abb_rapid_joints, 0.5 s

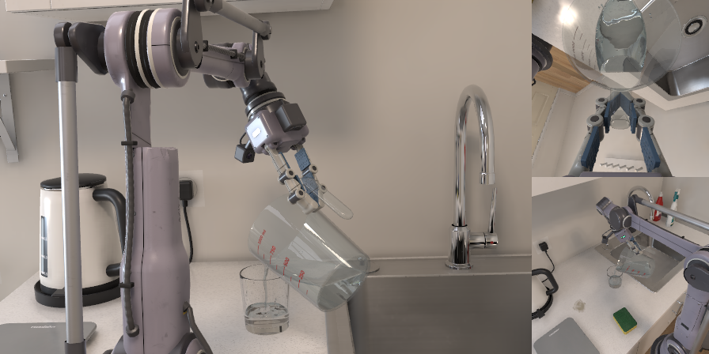R joints 8 8 94 -28 110 122, 333 -152 220, -40 -39 -83, 70 -71 0, 14. Camera -575 -153 430, 98 7 -19, 6 -100 -5
MoveAbsJ [8.0,8.1,94.5,-28.0,109.9,122.2], vmax, fine, tool0;
g_MoveTo 14.3;

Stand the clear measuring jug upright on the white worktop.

MoveAbsJ [16.1,3.9,92.0,-19.4,99.7,115.7], vmax, fine, tool0;
g_MoveTo 0.0;
